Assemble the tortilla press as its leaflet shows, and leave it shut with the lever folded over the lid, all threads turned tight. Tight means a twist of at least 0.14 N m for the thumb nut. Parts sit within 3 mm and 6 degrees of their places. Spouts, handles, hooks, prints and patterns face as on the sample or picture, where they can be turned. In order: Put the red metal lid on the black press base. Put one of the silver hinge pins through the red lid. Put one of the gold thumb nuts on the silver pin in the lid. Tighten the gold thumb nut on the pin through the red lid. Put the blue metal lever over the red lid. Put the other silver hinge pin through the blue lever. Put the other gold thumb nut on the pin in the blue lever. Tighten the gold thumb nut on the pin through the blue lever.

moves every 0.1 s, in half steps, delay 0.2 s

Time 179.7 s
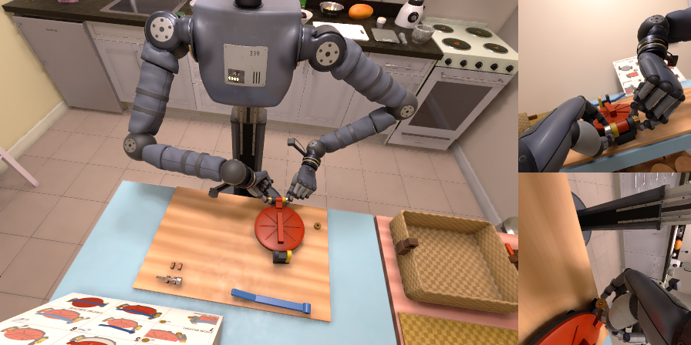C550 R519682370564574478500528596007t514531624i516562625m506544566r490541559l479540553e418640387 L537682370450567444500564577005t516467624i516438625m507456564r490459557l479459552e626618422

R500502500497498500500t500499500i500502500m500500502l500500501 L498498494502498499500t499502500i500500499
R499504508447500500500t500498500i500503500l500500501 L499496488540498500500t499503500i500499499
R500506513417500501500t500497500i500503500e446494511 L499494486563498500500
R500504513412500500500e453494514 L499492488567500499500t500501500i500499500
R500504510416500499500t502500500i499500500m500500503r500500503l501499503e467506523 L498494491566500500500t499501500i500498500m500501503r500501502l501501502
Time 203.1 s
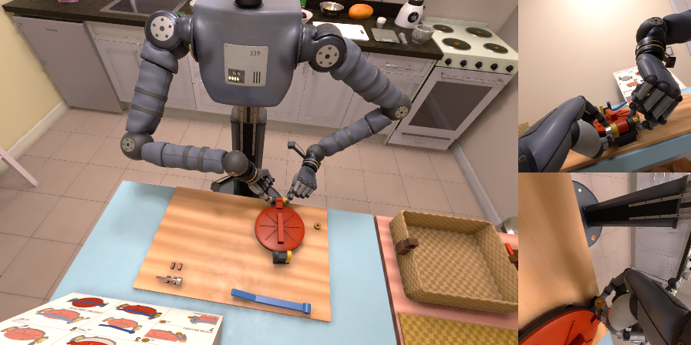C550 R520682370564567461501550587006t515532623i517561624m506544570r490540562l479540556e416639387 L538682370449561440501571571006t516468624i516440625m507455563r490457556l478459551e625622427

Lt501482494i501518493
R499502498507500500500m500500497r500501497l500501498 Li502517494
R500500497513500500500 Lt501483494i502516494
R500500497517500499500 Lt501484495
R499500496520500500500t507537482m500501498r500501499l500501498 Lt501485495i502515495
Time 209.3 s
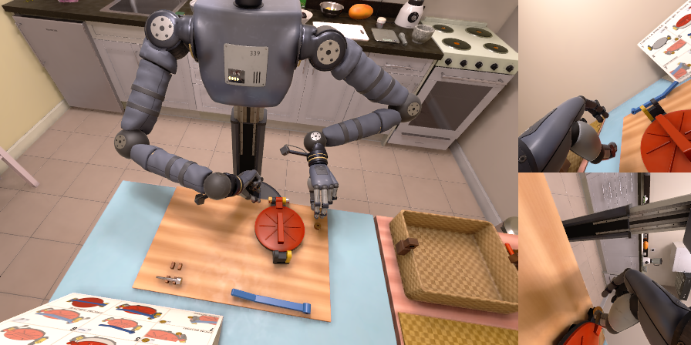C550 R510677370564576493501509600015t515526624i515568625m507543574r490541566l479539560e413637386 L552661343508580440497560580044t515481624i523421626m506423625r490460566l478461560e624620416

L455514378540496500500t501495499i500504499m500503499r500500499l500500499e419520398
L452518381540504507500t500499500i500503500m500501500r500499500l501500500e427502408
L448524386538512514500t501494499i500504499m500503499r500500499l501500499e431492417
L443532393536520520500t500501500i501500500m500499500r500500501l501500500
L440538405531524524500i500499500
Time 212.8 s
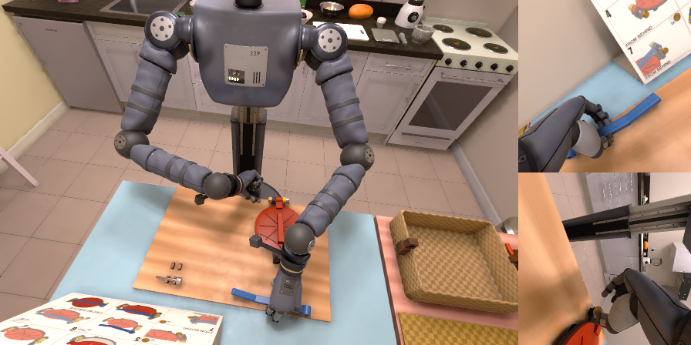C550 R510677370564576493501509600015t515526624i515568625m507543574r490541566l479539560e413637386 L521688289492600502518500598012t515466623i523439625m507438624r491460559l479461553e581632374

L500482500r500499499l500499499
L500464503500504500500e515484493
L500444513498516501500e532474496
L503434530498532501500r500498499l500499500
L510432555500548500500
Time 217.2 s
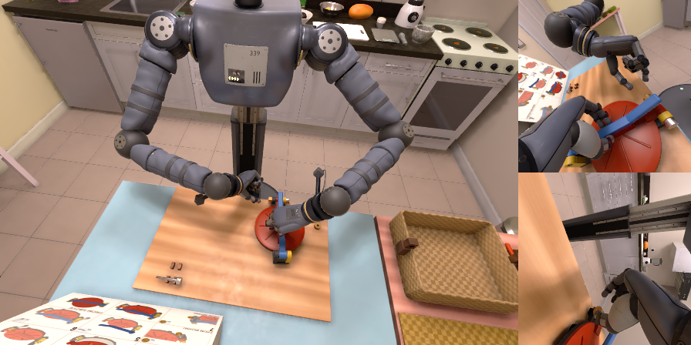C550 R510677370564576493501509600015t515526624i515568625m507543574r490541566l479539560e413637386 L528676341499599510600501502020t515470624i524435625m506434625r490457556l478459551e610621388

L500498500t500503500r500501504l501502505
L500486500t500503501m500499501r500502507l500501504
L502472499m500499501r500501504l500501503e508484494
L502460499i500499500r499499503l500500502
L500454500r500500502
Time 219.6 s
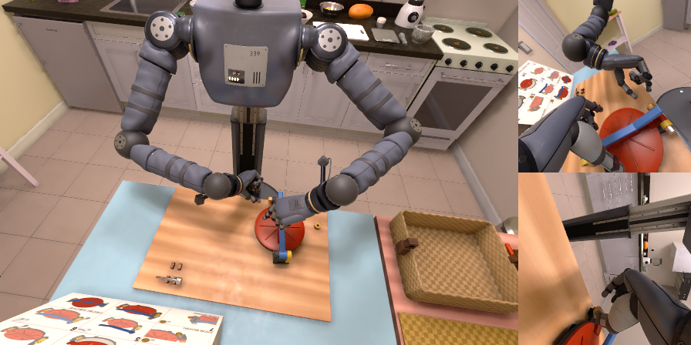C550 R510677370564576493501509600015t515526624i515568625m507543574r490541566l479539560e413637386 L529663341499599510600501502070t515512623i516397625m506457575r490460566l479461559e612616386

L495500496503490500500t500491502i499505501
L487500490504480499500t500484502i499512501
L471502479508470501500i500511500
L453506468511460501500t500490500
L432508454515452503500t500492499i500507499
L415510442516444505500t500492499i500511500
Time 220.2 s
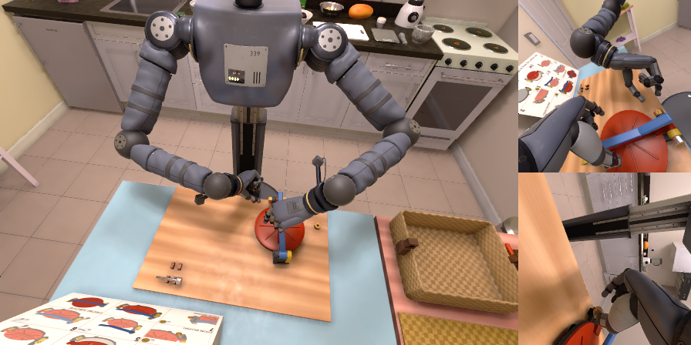C550 R510677370564576493501509600015t515526624i515568625m507543574r490541566l479539560e413637386 L525664339497599513599501516050t515498625i515409626m506456575r490460566l479461559e610617385

L406512436518442507500t500491499i500512500
L400514435520442510500t500489500i500512500
L399516434519442511500t500490500i500512500
L400516435519444511500t500491500i500505500e412520467
L400518438518446514500t500493500i500505500e408518472
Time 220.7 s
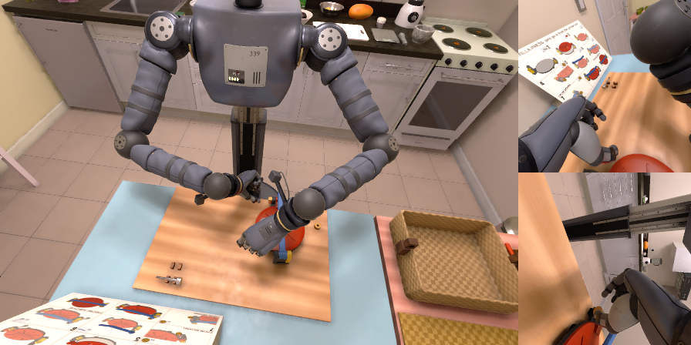C550 R510677370564576493501509600015t515526624i515568625m507543574r490541566l479539560e413637386 L502667324482595526579499562030t515485624i515423625m506456574r490460566l479461559e593624375

L400520438518448517500t501493499i501511498m500500499
L402526441518450517500t501500500i500503500m500499500
L407528445518452517500t501493499i501507499m500500499
L422530457515458516500t501482495i502516495m500500497r500500497l500500498
L438530469511466514500t499500500i499497500m500500501r500500501l500501500
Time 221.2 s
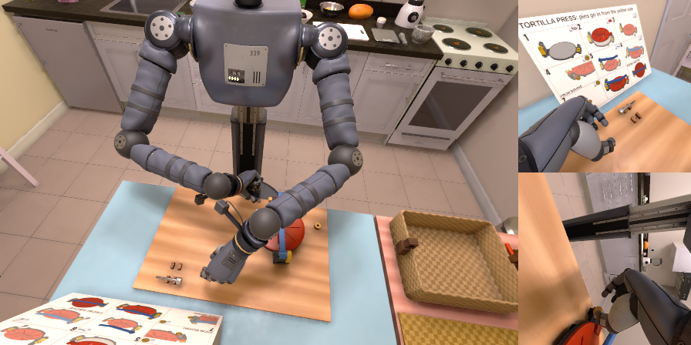C550 R510677370564576493501509600015t515526624i515568625m507543574r490541566l479539560e413637386 L474672307456586528541492591012t515474624i516436625m506456574r490460566l479461559e567630368

L461524482507476510500t499507502r500500501
L480518493505484506500m500500502
L493512498504492505500l500500501
L497508500501496502500
L500502500
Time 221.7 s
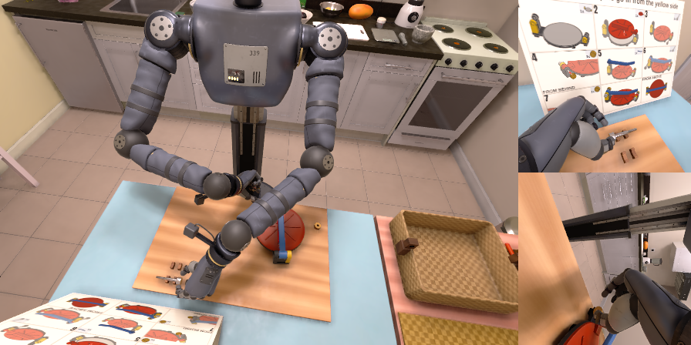C550 R509677370564576493501509600015t515526624i515568625m507543574r490541566l479539560e413637386 L459678300440577522516484597013t515473624i515434625m506456575r490460566l479461559e550632369

hold
hold
hold
hold
L497510502
L492522506498502501500
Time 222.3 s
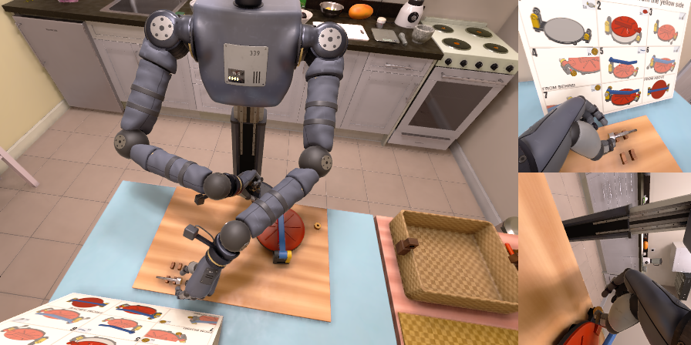C550 R510677370564576493501509600015t515526624i515568625m507543574r490541566l479539560e413637386 L458679300439576521514484598015t515474625i515433625m506456574r490460566l478461560e549633369

L490526507
L491524504
L494522505
L494520505
hold
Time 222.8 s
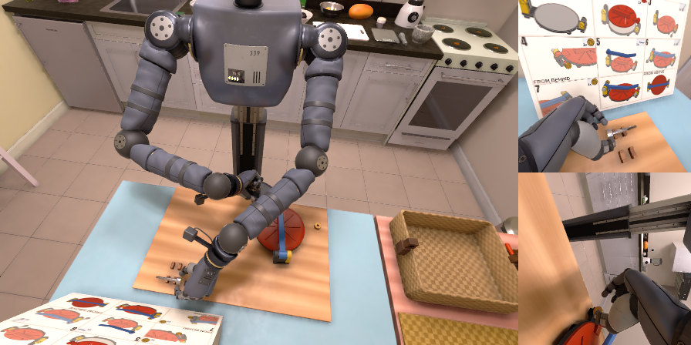C550 R510677370564576493501509600015t515526624i515568625m507543574r490541566l479539560e413637386 L456684301439576522515485598015t515474625i515433625m506456574r490460566l478461560e547634371

hold
hold
Lt500495500i500504501
hold
L500500500i500501500
Li500502499
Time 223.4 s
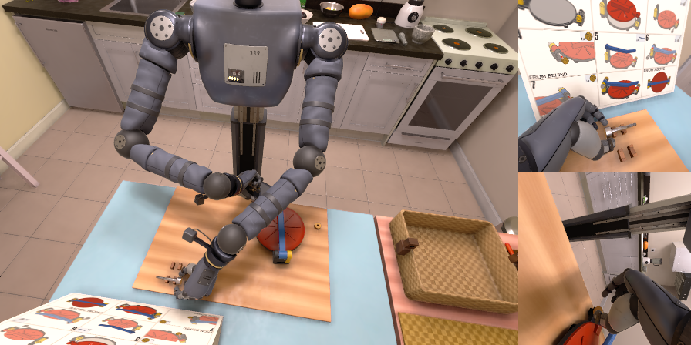C550 R510677370564576493501509600015t515526624i515568625m507543574r490541566l479539560e413637386 L456686301439576521515485598014t515473625i515433625m506456574r490460566l478461560e546635371

Li501507500
Li500505500
hold
Lt502482494i502514494m500500499r500500499l501499499
Lt504466486i506528486m500500497r500500497l501500497
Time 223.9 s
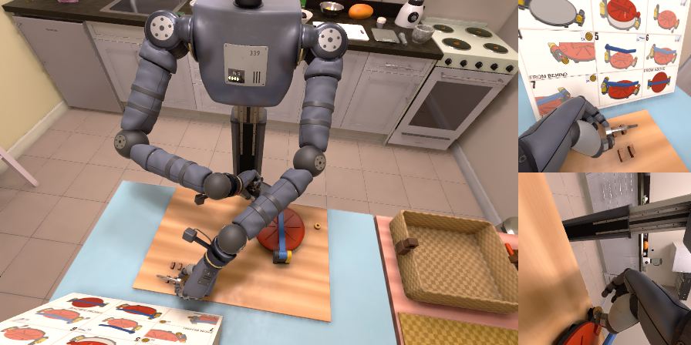C550 R510677370564576493501509600015t515526624i515568625m507543574r490541566l479539560e413637386 L456686301439576521515485598008t515471625i515439626m506456574r490460566l478461560e546635371

Lt506456477i508538477l501500497
Lt506458478m500500497r500500497l501500497
Lm500500497r500500497l501500497
Lm500500497r500500497
Li508538477m500500497r500500497l500500498
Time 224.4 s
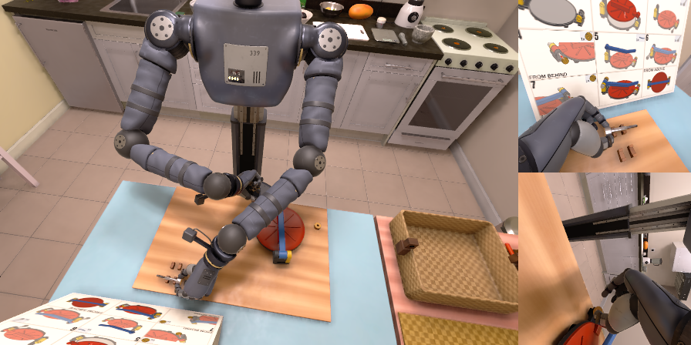C550 R510677370564576493501509600015t515526624i515568625m507543574r490541566l479539560e413637386 L456686301439576521515485598005t514468624i516440625m506456571r490460563l479461557e545635371

hold
Rt500498500i500501500 L503490500m500500497r500499497l500499498
L504474499
L526460501502496503500m500500497l500499498e541498494
L561454504505494506500m500500497r499499499l500499499
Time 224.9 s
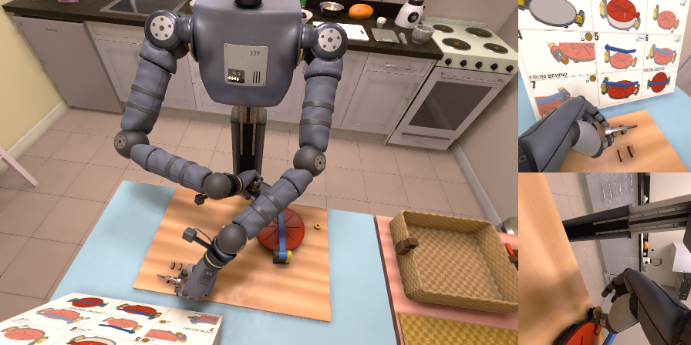C550 R510677370564576493501509600016t515525624i515569625m507543574r490541566l479539560e413637386 L456686301439576521515485598004t514467624i516440625m506456567r491460559l479461553e546635371

R503490500500504500500 L596458507506492505500
R507472500499510498500 L617464511506490505500
R519454498500520497500 L627470514505488506500m500499499r500499499l500499499
R536438495499534496500e496494495 L626474517505488506500e612500538
R566436487497548492500 L627478518505490506500e609490540
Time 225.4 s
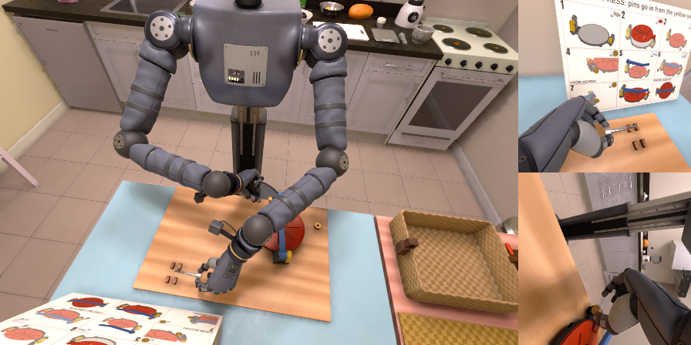C550 R510675370564576490504509600018t515524624i515569625m507543574r490541566l479539560e412636386 L475675302435573520509482598004t514467624i516440625m507456563r490459557l479459552e566636373

R595444480497562490500 L629484520504490505500e604486546
R617464476497574487500 L629486520501490502500
R629486471497578487500 L629488520501490502500
R630512469498578484500e606548530 L628490523500492500500
R623542466496574485500e618560558 L627494524499492498500
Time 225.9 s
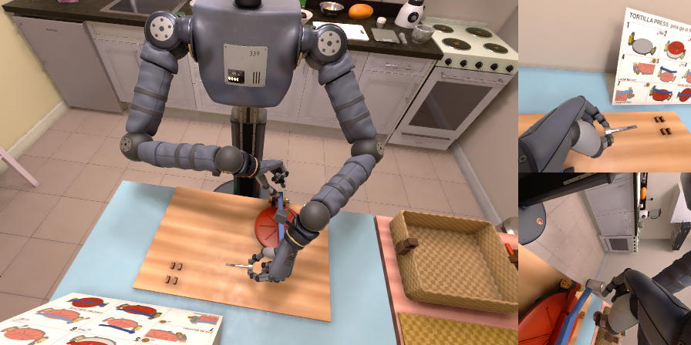C550 R530661364557571459552508585018t515524624i515569625m507543574r490541566l479539560e420639385 L509669307430570514499479598005t514467624i516440625m507455563r490458556l478458551e595634386

R599566472496564488500e611560579 L627498524498494497500
R571580478497550492500e583540565 L626502527496494495500
R542576486498532494500e547516535 L613510529494496492500
R518558491498518497500e519504511 L592524531493500488500
R504538495499510498500e504498499 L552530525493502488500
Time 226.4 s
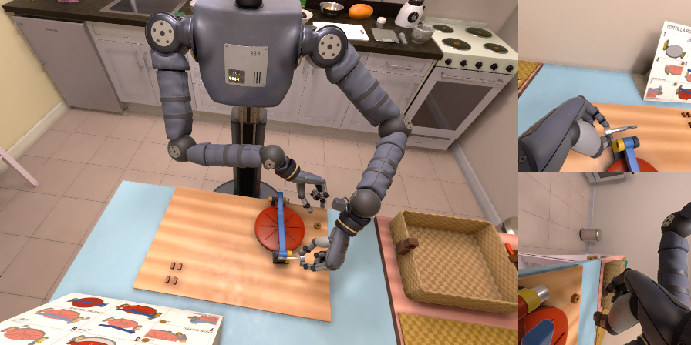C550 R558672354529566430592501539018t515524624i515569625m507543574r490541566l479539560e448652398 L544668313431572507491481598005t514467624i516440625m507455563r490458556l478458551e617623402

R500520497e498496494 L507526512497502492500
Re498498494 L484518505499502496500
R497504500 L484510502
hold
Lt508460478r500499499
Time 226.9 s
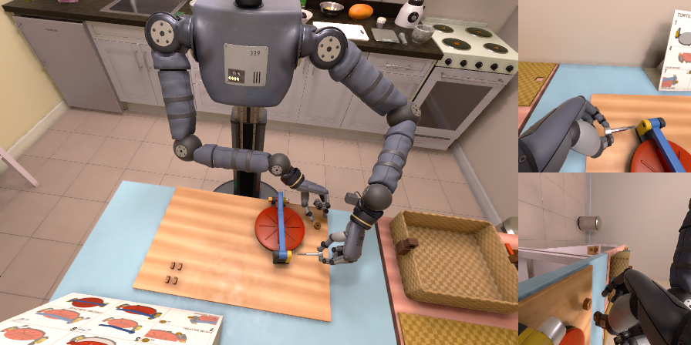C550 R560681353524565427595500531018t515524624i515569625m507543574r490541566l479539560e450651398 L556675318437577505491487599005t514467624i516440625m507455563r490458556l478458551e623619409

hold
R500500500
hold
hold
hold
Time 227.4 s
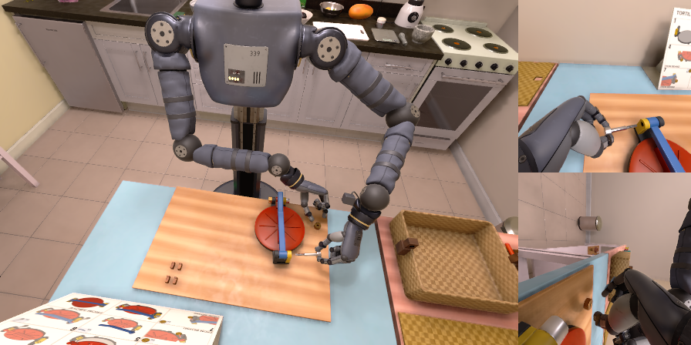C550 R560681353524565427595500531018t515524624i515569625m507543574r490541566l479539560e450652398 L555675318437578505491487599005t515467624i516440625m507455563r490457556l478458551e622620409

R502504496510500503500e502482473
R504510489519500505500e505466448
R503516485520500507500e509460443
R503522485520500507500t500503500i500497500e509462450
R503524488i500496499e509472466
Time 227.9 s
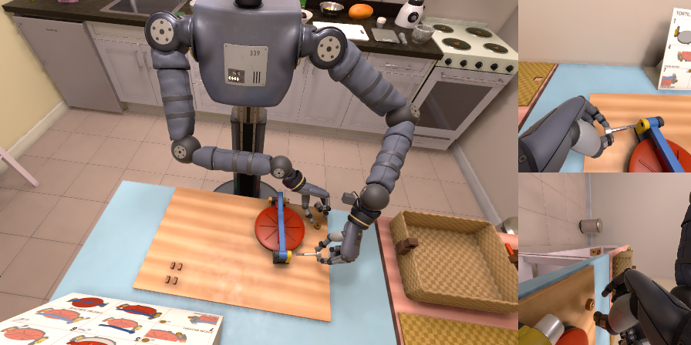C550 R561683352522571433595500531018t515524624i515569625m507543574r490541566l479539560e450648393 L555675318437578505491487599005t515467624i516440625m507455563r490457556l478458551e622620409

R501522492504500502500i500497500e507484482
R500514497t500502500i500497500e504494495
R500504500t501507499i501493499m500500498r500500498l500501498e502498499
Rt500501500i500498500m499500500r499500500l500501500
Rt500502500i500498500r500500501l500500501
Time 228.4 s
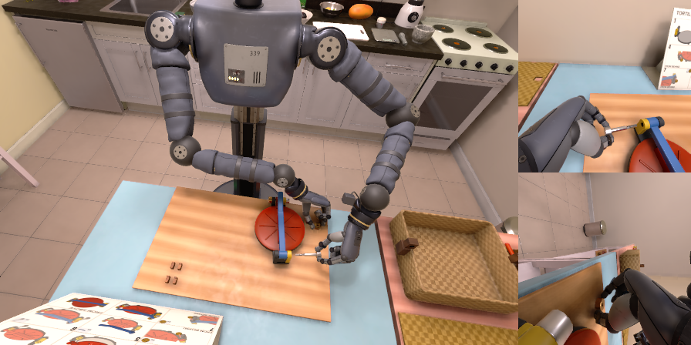C550 R561688349520577439595500531012t515527624i516565625m507543574r490541566l479539559e452642385 L555675318437578505491487599005t515467624i516440625m507455563r490457556l478458551e622620409

Rt500502500i500498500r500500501l500500501
Rt501507499i501492498m500500498r500500498l500500498
Rt501511497i502488496m501500497r500500497l501500497
Ri501489496m501500497r500500497l501501497
Rt500512497i501488497m500500497r500500497l501501497
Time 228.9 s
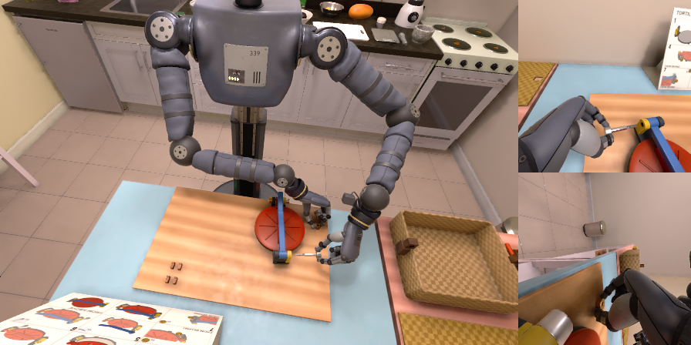C550 R561688349520577439595500531008t516530624i516562625m506543573r490541564l478539558e452642385 L555675318437578505491487599005t515467624i516440625m507455563r490457556l478458551e622620409

R500500500i501489497m500500497r500500497
Rm500500497r500500497l500500498
Rt502512496m500500497r500500497l500500498
R500496500
R500484500m500500497r500501497l500501498
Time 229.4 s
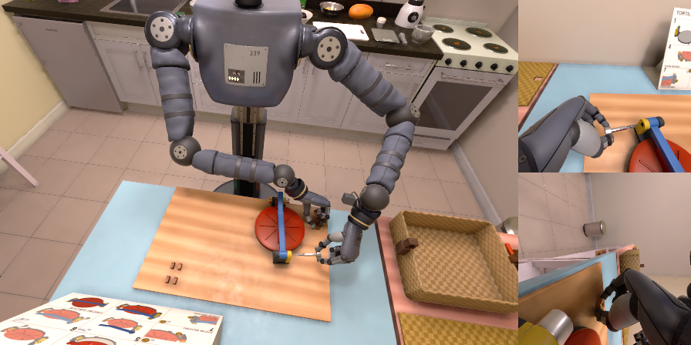C550 R561688349520577439595500531008t515530624i515561625m507543568r490541560l479540554e452642385 L555675318437578505491487599005t515467624i516440625m507455563r490457556l478458551e622620409

R497468500497500500500
R486460491486500498500
R471460482473498498500t500512497m500501498r499501499l500501499
R460468478464498500500
R458476474462500499500
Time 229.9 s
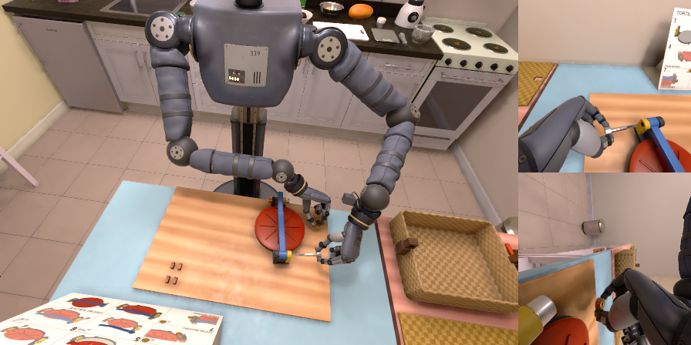C550 R559681348520572433595502531007t516530624i515561625m507544565r490541557l478541552e450641384 L555675318437578505491487599005t515467624i516440625m507455563r490457556l478458551e622620409

R470486480470502500500
R484494489481502502500 L500500500
R494498495488502501500 Lt507461479
hold
R498500501
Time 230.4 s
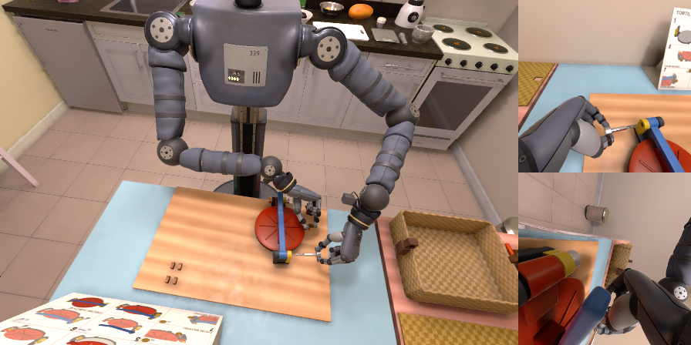C550 R552676342520552417595510529008t515530624i515561625m507544563r490542556l478542551e442644387 L555675318437578505491487599005t515467624i516440625m507455563r490457556l478458551e622620409

R498498501498500501500
hold
hold
R500500500
hold
hold
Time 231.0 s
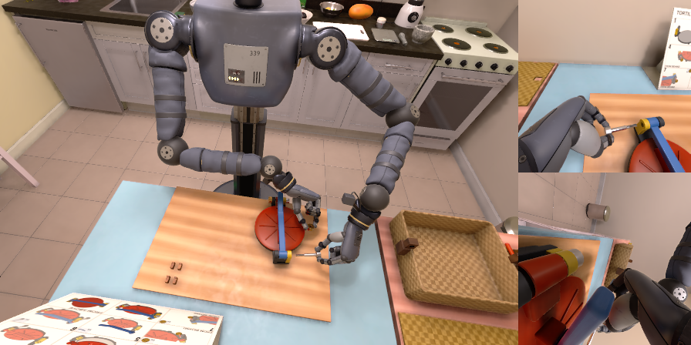C550 R551676342519551416595511529008t515530624i515561625m507544563r490542556l478542551e442645388 L555675318437578505491487599005t515467624i516440625m507455563r490457556l478458551e622620409

L492500499498504501500
L485500497500508503500
L480500497500506503500
L480500497
L480500500
L480498500
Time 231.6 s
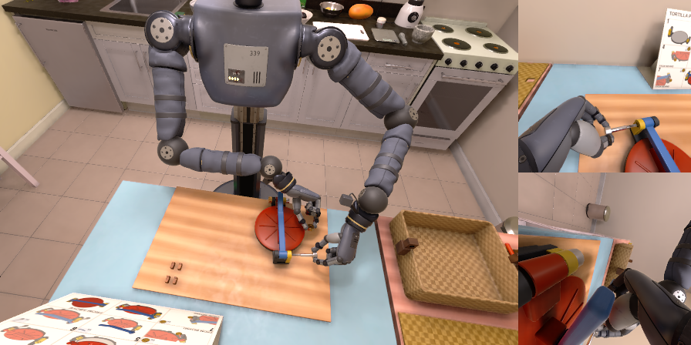C550 R551676342519551416595511529008t515530624i515561625m507544563r490542556l478542551e442645388 L552675318436577507495487599005t515467624i516440625m507455563r490457556l478458551e621621408

L483500501
L486500501
L491500502
L496498501
hold
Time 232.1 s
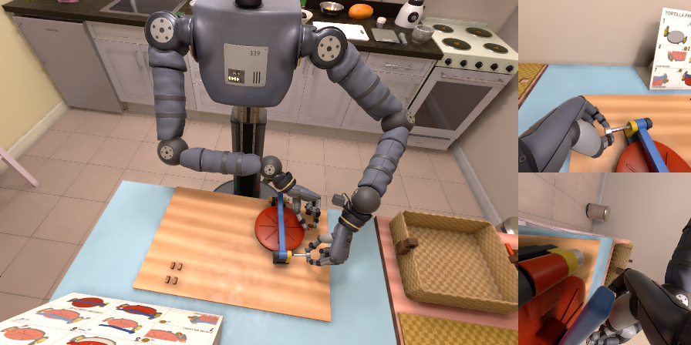C550 R551676342519551416595511529008t515530624i515561625m507544563r490542556l478542551e442645388 L547675318436577507495487599005t515467624i516440625m507455563r490457556l478458551e619623406

hold
hold
L486500501
L473500501500500497500
L466498501
L466498501
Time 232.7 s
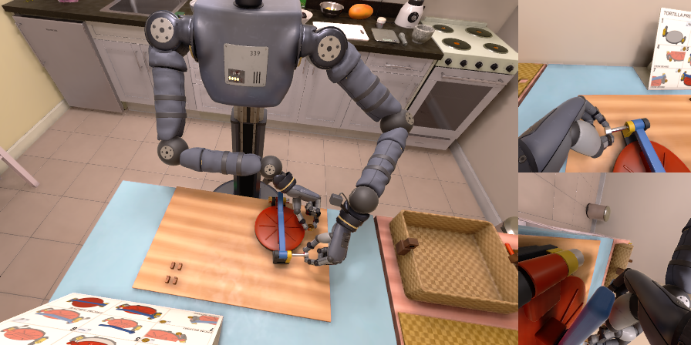C550 R551676342519551416595511529008t515530624i515561625m507544563r490542556l478542551e442645388 L545676318436577507495487599005t515467624i516440625m507455563r490457556l478458551e618624406

L466500501
L470500500502502499500
L482500499512504499500t506461480i509539476
L495500496525504496500
L497502492541508491500
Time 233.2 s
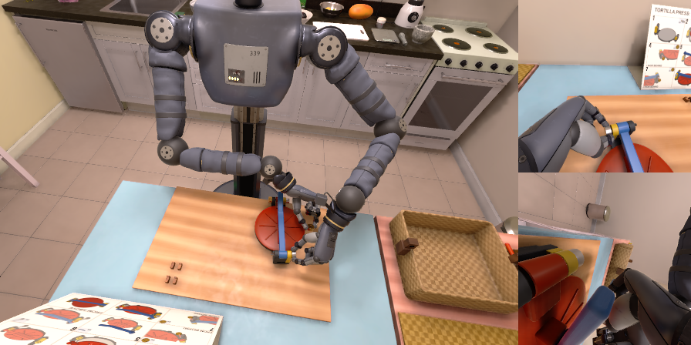C550 R551676342519551416595511529008t515530624i515561625m507544563r490542556l478542551e442645388 L537675318438578509496486599005t516467624i516440625m507455563r490457556l478458551e614628403

L497502490554510489500
L497504490559512488500
Rt502512497m500501499r500501499 L497504492557512489500
L496502495544510492500
L497502500529506495500
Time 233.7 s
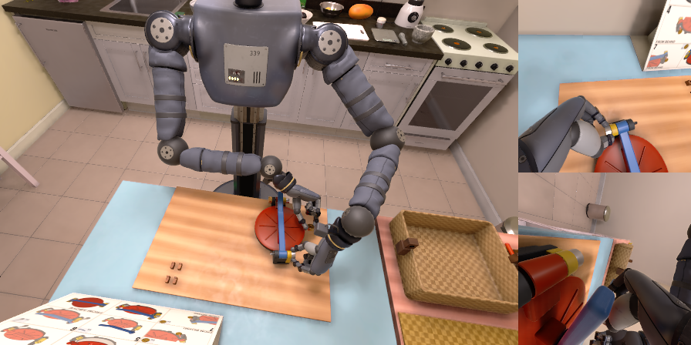C550 R551676342519551416595511528008t515530624i515561625m507545563r490542556l478542551e442645388 L536676317446570546500445583005t516467624i516440625m507455563r490457556l478458551e605626387

L497502502515504496500
L498502504508504497500
L498502507504502499500
hold
L498502507
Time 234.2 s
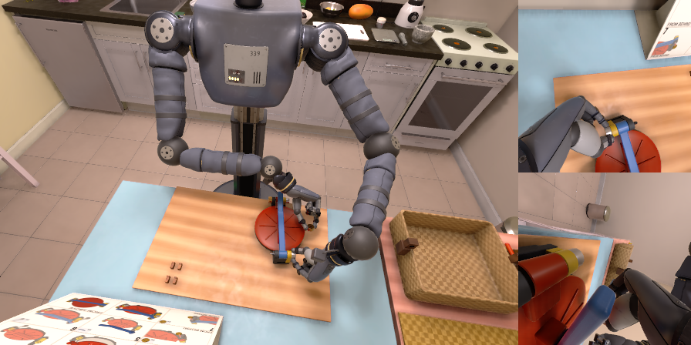C550 R551676342519551416595511529008t515530624i515561625m507545562r490543556l478542551e442645388 L536675316451562561501430571005t515468624i516440625m507455563r490457556l478458551e596624377

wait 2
R486488501503502498500
R468476502507506492500
R444460500513510487500
R426450499519514483500
R407438491527520477500
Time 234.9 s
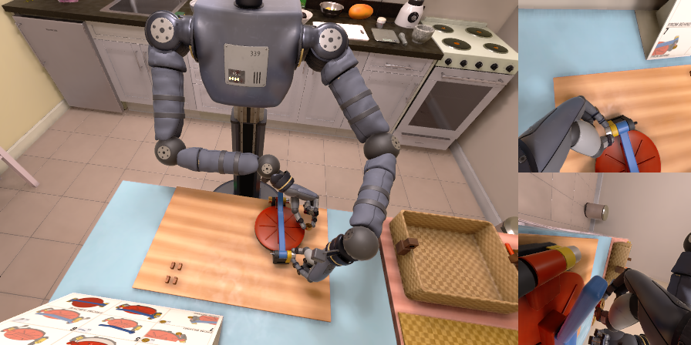C550 R548674342519552417596508527008t515530624i515561625m507545562r490543556l478542551e438645388 L536675316450562561501430571005t515468624i516440625m507455563r490457556l478458551e596624377

R393436486535526470500
R387438478544532462500
R387444474552538455500
R392454467556542452500
R404464463557544449500
